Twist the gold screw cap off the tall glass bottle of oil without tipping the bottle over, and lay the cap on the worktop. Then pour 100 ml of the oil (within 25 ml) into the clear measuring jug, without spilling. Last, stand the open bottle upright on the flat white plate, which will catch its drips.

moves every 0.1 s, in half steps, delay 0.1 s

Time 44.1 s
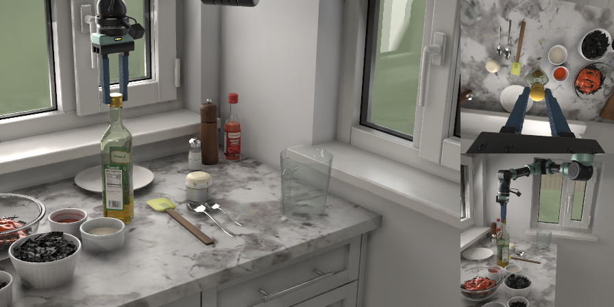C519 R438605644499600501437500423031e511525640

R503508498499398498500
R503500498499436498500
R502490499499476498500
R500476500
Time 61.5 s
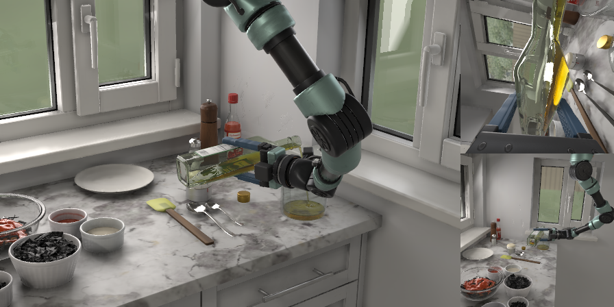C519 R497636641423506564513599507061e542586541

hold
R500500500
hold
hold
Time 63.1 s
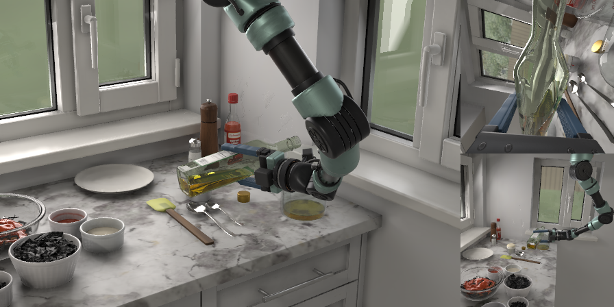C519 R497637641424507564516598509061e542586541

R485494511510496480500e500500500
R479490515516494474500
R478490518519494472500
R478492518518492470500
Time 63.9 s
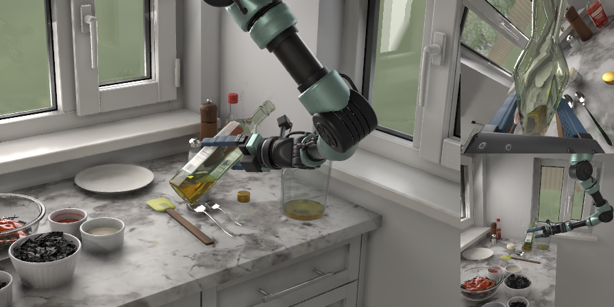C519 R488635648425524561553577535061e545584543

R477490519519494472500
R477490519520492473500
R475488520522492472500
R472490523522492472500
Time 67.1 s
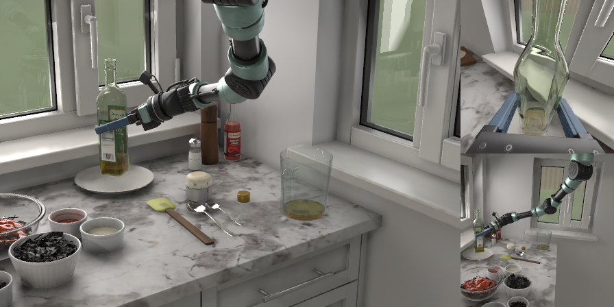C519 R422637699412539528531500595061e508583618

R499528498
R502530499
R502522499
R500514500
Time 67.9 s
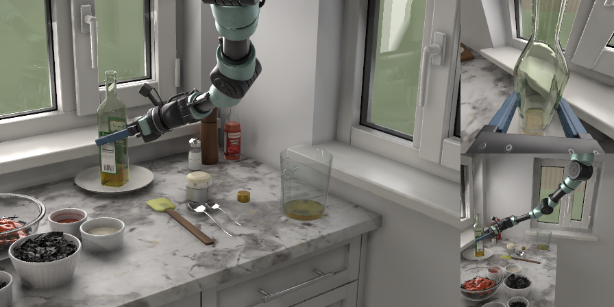C519 R421644699412539528531500595061e502583619

hold
hold
hold
R506500498
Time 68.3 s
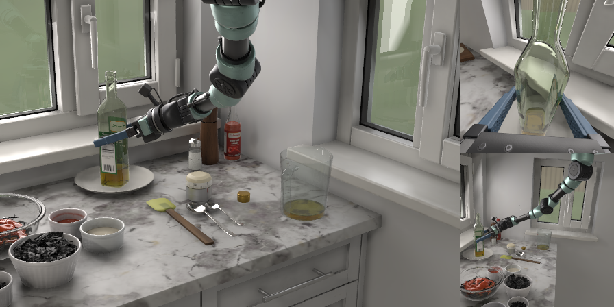C519 R421644699412539528531500595080e501583619

R516496496
R533492491
R553486484
R570478477
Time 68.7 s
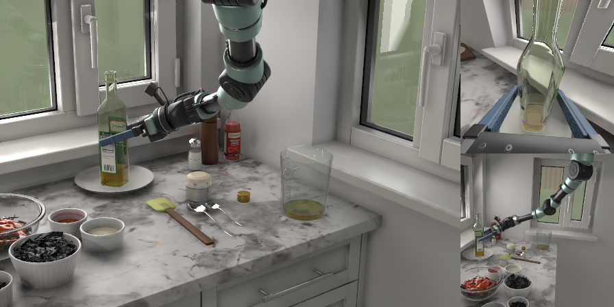C519 R428642697412539528531500595080e510585616

R581468471
R579462473
R568462475
R553470481
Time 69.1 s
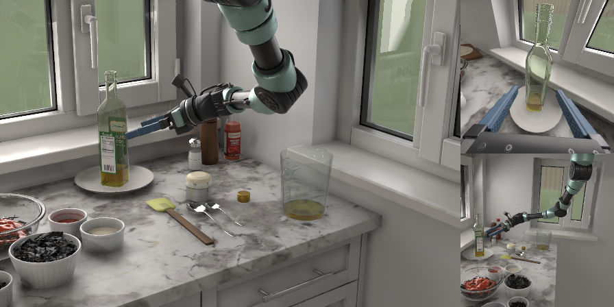C519 R445635691413539529531500595080e526587606

R535480490500498500500
R518490494
hold
R502498499
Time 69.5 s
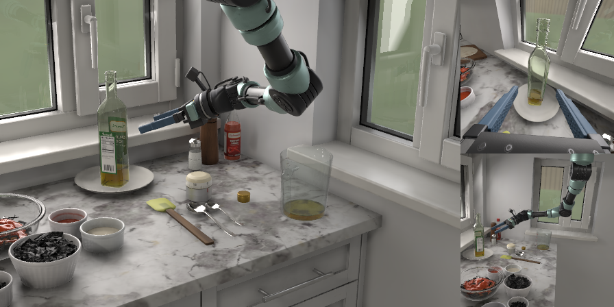C519 R450632689412539528531500595080e530587603

R500498500
hold
hold
hold
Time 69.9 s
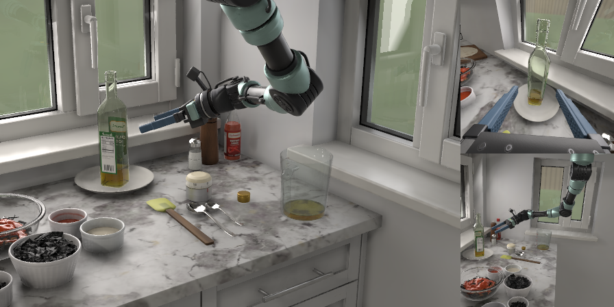C519 R450632689412539528530500595080e530587603

hold
hold
hold
hold
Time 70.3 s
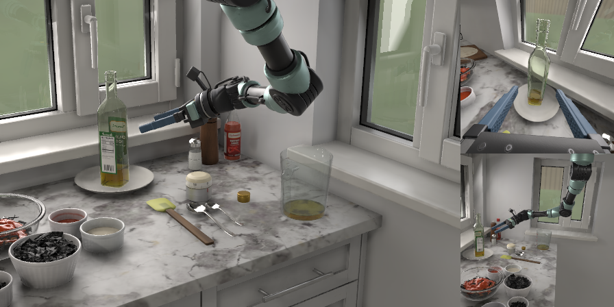C519 R450632689412539528530500595080e530587603

hold
hold
hold
hold
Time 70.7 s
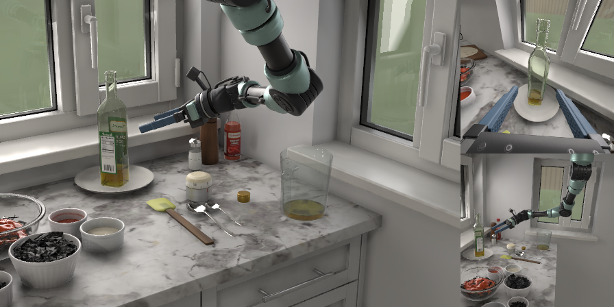C519 R450632690412539528530500595080e530587603

hold
hold
hold
hold
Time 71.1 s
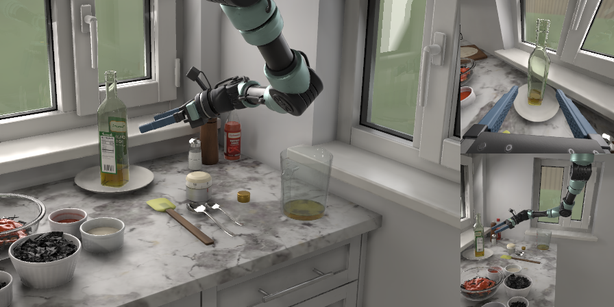C519 R450632690412539528530500595080e530587603

done
